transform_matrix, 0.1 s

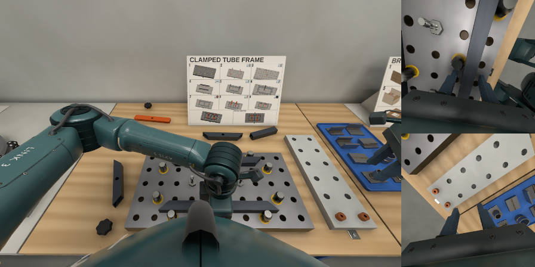R 339 -468 992, 0 1 -100, 93 -37 0, 42. L 274 -43 903, 0 -1 -100, -100 0 0, 48. Base. Head 0 45. Camera 111 0 1351, 71 0 -71, 0 -100 0
right matrix: 0.371 0.929 -0.001 0.339 0.929 -0.371 0.008 -0.468 0.007 -0.004 -1.000 0.992; gripper: 0.042
left matrix: -0.003 -1.000 -0.004 0.274 -1.000 0.003 -0.009 -0.043 0.009 0.004 -1.000 0.903; gripper: 0.048
base: 0.000 0.000 0.000
head: 0.000 0.785

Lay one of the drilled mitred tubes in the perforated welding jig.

left matrix: -0.001 -1.000 -0.002 0.274 -1.000 0.001 -0.009 -0.043 0.009 0.002 -1.000 0.912
head: -0.002 0.785
